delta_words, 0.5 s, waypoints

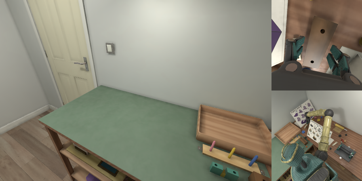R 835 539 193, 0 100 0, -43 0 -90, 81. Base. Camera 598, 0 47 88, 100 0 0

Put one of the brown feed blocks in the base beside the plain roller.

R down 1 tipaway 0 close 34 B500500500
